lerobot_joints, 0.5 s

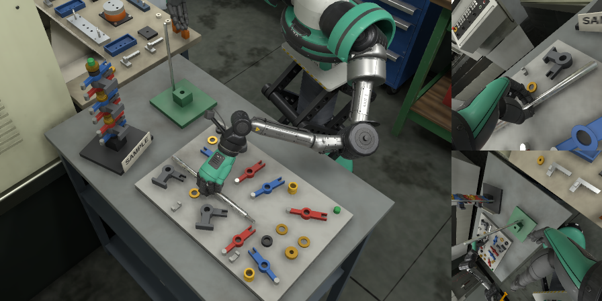R joints 1 76 29 119 121 -81 105, 403 -236 247, -2 99 -17, 40 -15 -90, 96, tips 15 -12 123, 21 106 124, 4 106 125, -13 107 122, -28 104 102. L joints 52 46 -39 98 34 -82 47, 598 276 35, -1 0 -100, -96 -27 1, 11, tips 15 -33 125, 24 -60 125, 7 -60 125, -10 -40 66, -21 -39 59. Torso joints 230. Base. Camera 918 925 1079, -31 -55 -77, -86 50 -1
{"right_j1.pos": 0.7, "right_j2.pos": 76.1, "right_j3.pos": 29.4, "right_j4.pos": 119.2, "right_j5.pos": 121.4, "right_j6.pos": -81.1, "right_j7.pos": 105.0, "right_grip.pos": 100, "right_thumb_x.pos": 15.0, "right_thumb_y.pos": -12.0, "right_thumb_z.pos": 123.1, "right_index_x.pos": 21.1, "right_index_y.pos": 105.7, "right_index_z.pos": 124.2, "right_middle_x.pos": 4.0, "right_middle_y.pos": 106.2, "right_middle_z.pos": 125.3, "right_ring_x.pos": -12.5, "right_ring_y.pos": 106.7, "right_ring_z.pos": 121.6, "right_little_x.pos": -28.2, "right_little_y.pos": 104.4, "right_little_z.pos": 102.2, "left_j1.pos": 52.2, "left_j2.pos": 46.1, "left_j3.pos": -38.6, "left_j4.pos": 98.4, "left_j5.pos": 34.0, "left_j6.pos": -82.2, "left_j7.pos": 47.0, "left_grip.pos": 12, "left_thumb_x.pos": 15.1, "left_thumb_y.pos": -33.4, "left_thumb_z.pos": 125.0, "left_index_x.pos": 23.6, "left_index_y.pos": -60.0, "left_index_z.pos": 124.9, "left_middle_x.pos": 6.6, "left_middle_y.pos": -59.8, "left_middle_z.pos": 125.4, "left_ring_x.pos": -10.0, "left_ring_y.pos": -40.2, "left_ring_z.pos": 65.6, "left_little_x.pos": -21.3, "left_little_y.pos": -39.5, "left_little_z.pos": 59.0, "t1.pos": 230.1, "forward.pos": 0.0, "left.pos": 0.0, "turn_left.pos": 0.0}

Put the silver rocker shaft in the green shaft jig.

{"right_j1.pos": 0.7, "right_j2.pos": 76.0, "right_j3.pos": 29.4, "right_j4.pos": 119.2, "right_j5.pos": 121.3, "right_j6.pos": -81.2, "right_j7.pos": 105.0, "right_grip.pos": 100, "right_thumb_x.pos": 14.9, "right_thumb_y.pos": -11.9, "right_thumb_z.pos": 123.1, "right_index_x.pos": 21.1, "right_index_y.pos": 105.6, "right_index_z.pos": 124.2, "right_middle_x.pos": 3.9, "right_middle_y.pos": 106.2, "right_middle_z.pos": 125.3, "right_ring_x.pos": -12.6, "right_ring_y.pos": 106.7, "right_ring_z.pos": 121.6, "right_little_x.pos": -28.2, "right_little_y.pos": 104.3, "right_little_z.pos": 102.2, "left_j1.pos": 57.0, "left_j2.pos": 45.7, "left_j3.pos": -36.7, "left_j4.pos": 99.5, "left_j5.pos": 36.4, "left_j6.pos": -88.1, "left_j7.pos": 45.3, "left_grip.pos": 0, "left_thumb_x.pos": 18.1, "left_thumb_y.pos": -63.5, "left_thumb_z.pos": 112.0, "left_index_x.pos": 21.7, "left_index_y.pos": -47.5, "left_index_z.pos": 120.2, "left_middle_x.pos": 5.5, "left_middle_y.pos": -45.1, "left_middle_z.pos": 118.6, "left_ring_x.pos": -9.9, "left_ring_y.pos": -40.0, "left_ring_z.pos": 59.9, "left_little_x.pos": -20.5, "left_little_y.pos": -39.5, "left_little_z.pos": 55.4, "t1.pos": 230.2, "forward.pos": 0.2, "left.pos": 0.0, "turn_left.pos": 0.0}
